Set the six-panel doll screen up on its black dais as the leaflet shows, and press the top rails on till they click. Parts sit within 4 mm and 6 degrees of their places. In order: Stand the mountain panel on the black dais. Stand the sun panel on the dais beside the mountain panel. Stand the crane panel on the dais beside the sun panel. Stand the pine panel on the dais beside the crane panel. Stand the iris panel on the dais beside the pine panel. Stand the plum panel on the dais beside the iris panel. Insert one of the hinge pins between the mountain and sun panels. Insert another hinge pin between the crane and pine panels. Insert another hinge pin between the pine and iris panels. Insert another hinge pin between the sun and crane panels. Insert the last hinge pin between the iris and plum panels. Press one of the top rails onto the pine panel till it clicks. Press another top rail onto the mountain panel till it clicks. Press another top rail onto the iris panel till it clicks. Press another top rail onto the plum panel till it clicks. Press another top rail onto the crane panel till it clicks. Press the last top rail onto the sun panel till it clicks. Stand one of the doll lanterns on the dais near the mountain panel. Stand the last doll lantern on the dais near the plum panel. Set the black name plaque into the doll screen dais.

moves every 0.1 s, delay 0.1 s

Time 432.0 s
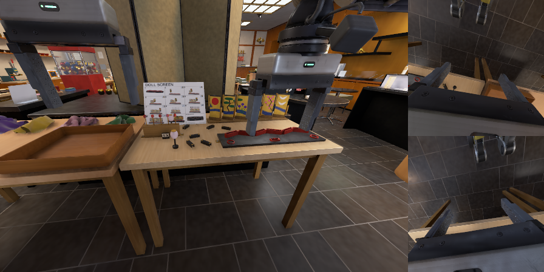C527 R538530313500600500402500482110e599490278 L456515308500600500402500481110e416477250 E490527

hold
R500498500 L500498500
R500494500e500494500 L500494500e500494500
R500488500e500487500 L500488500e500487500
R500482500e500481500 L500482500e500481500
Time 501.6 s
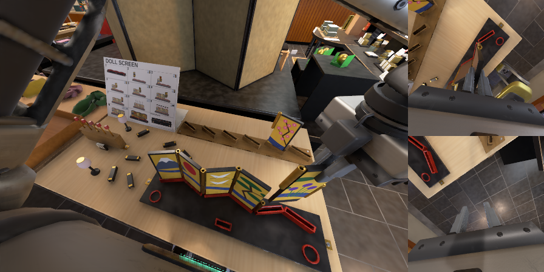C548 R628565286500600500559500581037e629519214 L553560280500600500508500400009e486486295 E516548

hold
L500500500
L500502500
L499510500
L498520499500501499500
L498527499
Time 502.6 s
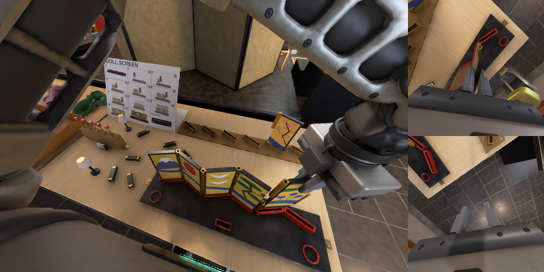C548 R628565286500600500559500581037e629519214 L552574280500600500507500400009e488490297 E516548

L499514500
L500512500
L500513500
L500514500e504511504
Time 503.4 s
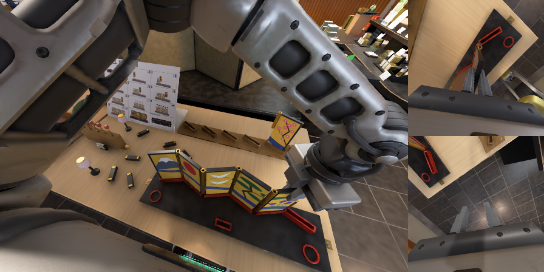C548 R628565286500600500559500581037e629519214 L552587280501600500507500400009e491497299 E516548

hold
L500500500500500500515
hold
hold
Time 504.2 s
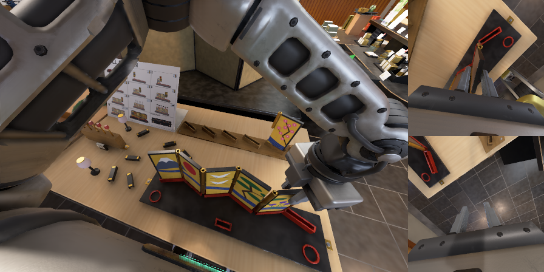C548 R628565286500600500559500581037e629519214 L552583280501600500507500400024e490496299 E516548

L499458501
L491456505
L478460511
L465470517500500501503
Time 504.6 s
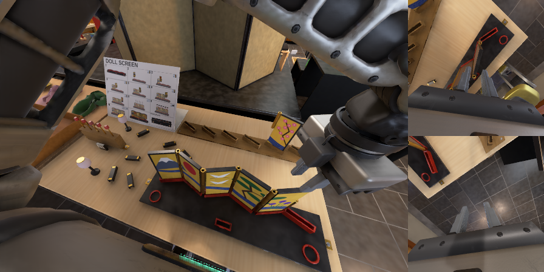C548 R628565286500600500559500581037e628519214 L547565282501600500507500400024e481488300 E516548

L457481522
L453491524
L451497525e449495511
L450501524500500500504e448498508
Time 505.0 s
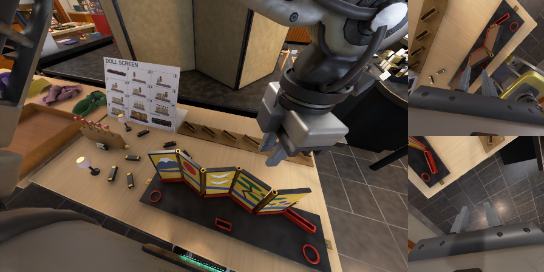C548 R628565286500600500559500581037e629519214 L530560291500600500507500400025e465485305 E516548

L450502524e448502506
R497500503 L451503525
R492500510499501499500 L451503525
R485501519499502498500 L451503525
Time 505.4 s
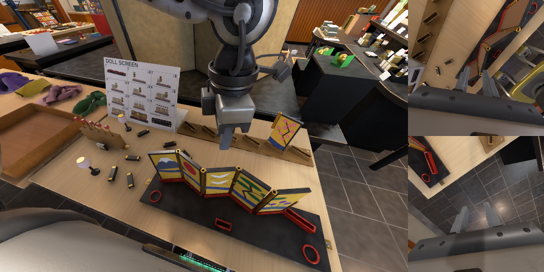C547 R627565288501600499559500580037e628518216 L506561303501600500507500400028e436487308 E516548

R477501528499502498500e496485532 L450502525
R471501535498503497500e493483541 L450502524500500501503
R468501538497503497500 L451502525
R467502539497504497500 L451503525e456518484
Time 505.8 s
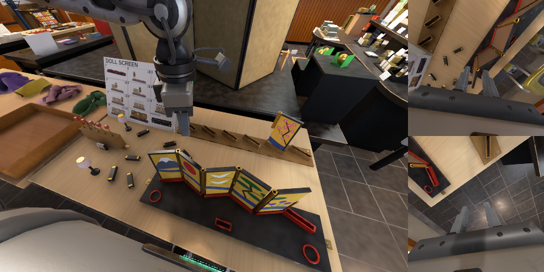C548 R617565300504600497562500578037e627512227 L487561312501600500507500400031e419492305 E516548

R467502539497504496500 L451503525e459519481
R468501539498504496500 L451502525e462522481
R468501539498504497500 L451502525e466523481
R468502539497504497500 L451502525e470523480
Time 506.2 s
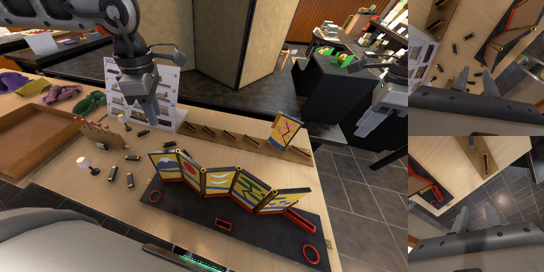C548 R601567319510599491568500574037e615505254 L463563324501600500507500400031e396504295 E516548

R467502539497503497500 L451502525500499501503e475525482
R467501539497503497500 L451503525e479528485
R468501538498503497500 L451503525e482524485
R471505534499502498500 L451502525e487515486
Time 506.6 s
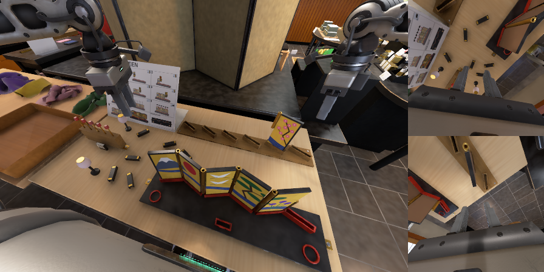C548 R586567335513598485571501570037e598506274 L441564335501600500507500400034e387515288 E516548

R478510527500501499500 L452501524
R487514517 L459501520
R494516507 L471502515
R499514502 L483501509
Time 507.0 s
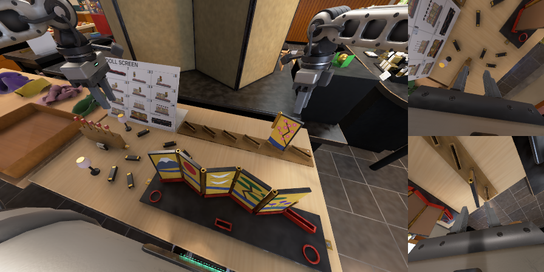C548 R580572343514598485572500570037e589510281 L425565343500600499508499400034e384519284 E516548

R501509500 L492499505
hold
L500500501
hold
L500500500
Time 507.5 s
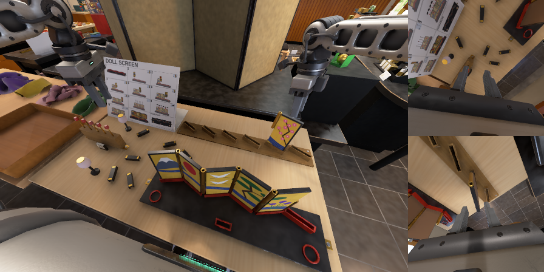C548 R580575343514598485572500570037e589512282 L421565345500600500507500400034e383519284 E516548

R500500500
R501505500
R502512499
R502517499
R501517500
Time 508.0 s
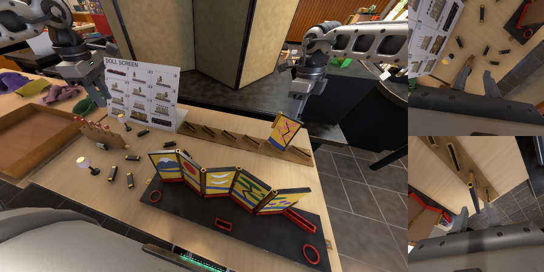C548 R580578343514598485572500570037e590513282 L421565345500600500507500400034e383519284 E516548

R500515500499500499500
R500515500
R500514500500500500500
R500513500
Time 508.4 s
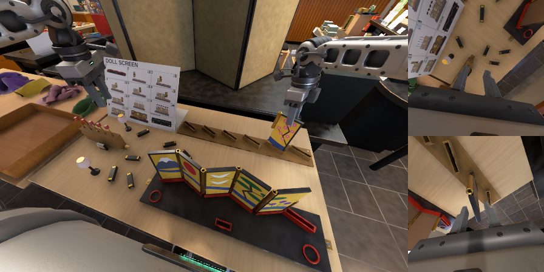C548 R580585343515598484572500570037e589517283 L421565345500600500507500400034e384519284 E516548

R500510499
hold
R500501500
hold
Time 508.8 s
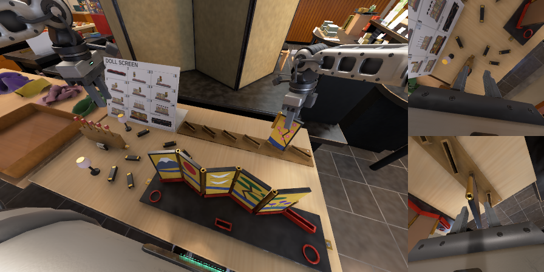C548 R580588343515598485572500570037e590519283 L421565345500600500507500400034e383519284 E516548

R500500500500500500464
hold
hold
hold
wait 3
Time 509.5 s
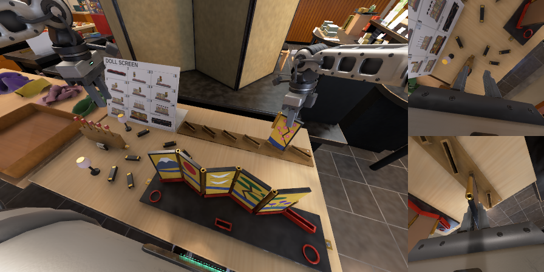C548 R580588343515598485572500570009e590519283 L421565345500600500507500400034e383519284 E516548

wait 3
R500489500
R500476500
R500463498
R500458494500499500500
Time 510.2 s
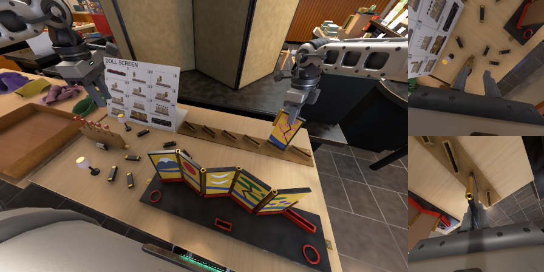C548 R580582343515598485572500570010e590514282 L421565345500600500507500400034e383519284 E516548

R500460486
R500468478500498500500
R500479475
R499488473500499500500e517484480
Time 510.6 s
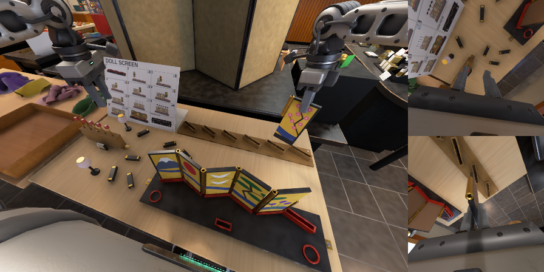C548 R580566336515598486570500571010e596505275 L421565345500600500507500400034e383519284 E516548

R498489466500499500500
R497487457500498500500
R496485452499498500500
R495485451499498500500
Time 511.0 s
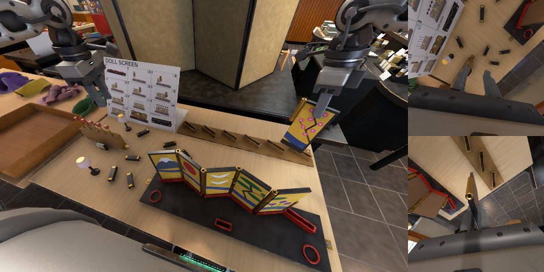C548 R579561320516598487568499573010e606499262 L421565345500600500507500400034e383519284 E516548

R494485451499498500500
R494484450500498501500e517491465
R494484450500498501500e515492465
R493486451499498500500e513495468
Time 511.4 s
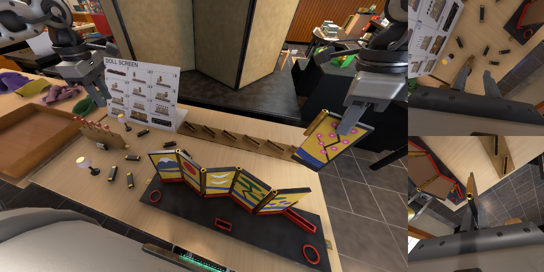C548 R577554298516598487566499575010e614495247 L421565345500600500507500400034e383519284 E516548

R493489452e512499470
R493495453499499500500e512503471
R494508461e510507479
R496519473e508509488
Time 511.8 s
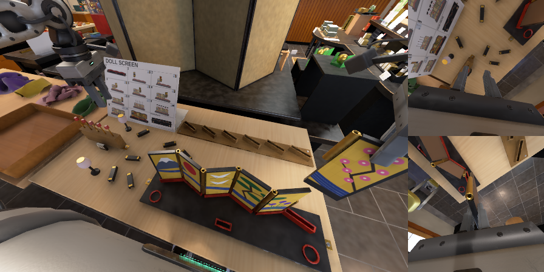C548 R574551278516598488564499577010e619496235 L421565345500600500507500400034e383520284 E516548

R498521486
R499518495
R500511500
R500505500
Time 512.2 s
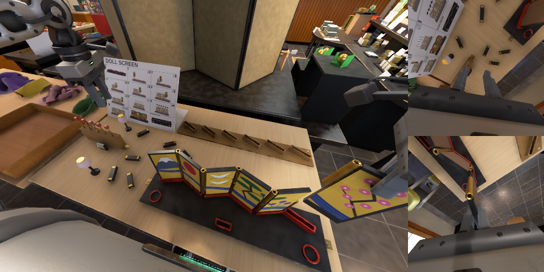C548 R573559272516598487564500577010e620499234 L421565345500600500507500400034e383519284 E516548

hold
hold
R500500501
hold
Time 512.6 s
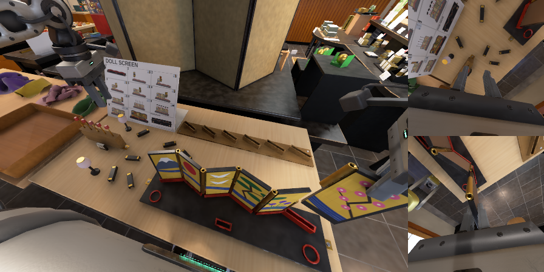C548 R573560272516598487564500577010e621499235 L421565345500600500507500400034e383519284 E516548

hold
hold
R501510499
R502521498
R501528499
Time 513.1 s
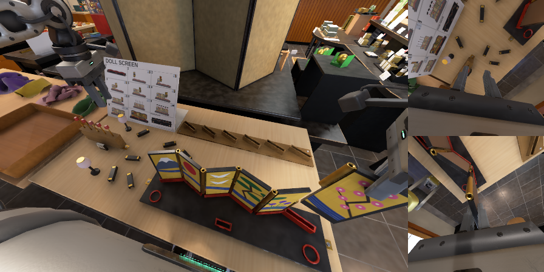C548 R574563272516598487564500577010e621501235 L421565345500600500507500400034e384519284 E516548

R499529500
R498528501e500506510
R498525501e499504509
R499519501
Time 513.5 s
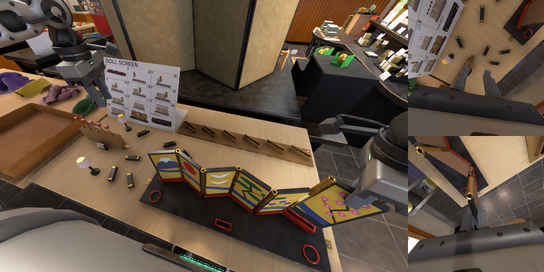C548 R573576272516598487564500577010e622505240 L421565345500600500507500400034e383520284 E516548

R500514500
R500512500
R500512500
R500513501
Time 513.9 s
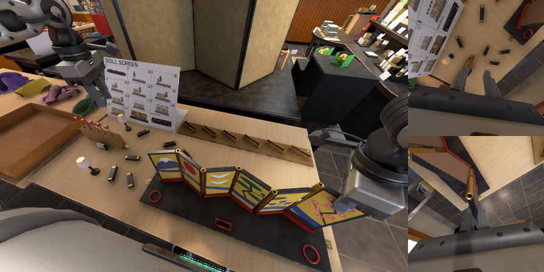C548 R573582272516598487564500577010e622507242 L421565345500600500507500400034e383519284 E516548

R500514500
R500508500
R500502500e502505500
hold
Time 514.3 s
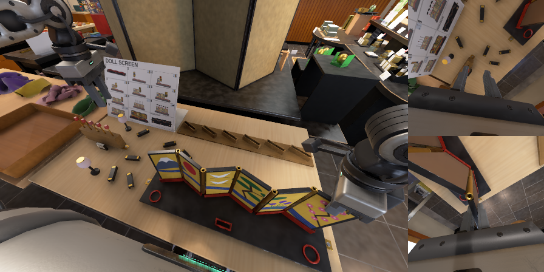C548 R573587272516598487564500577010e622508243 L421565345500600500507500400034e383519284 E516548

R500500500
R500500500500500500515
hold
hold
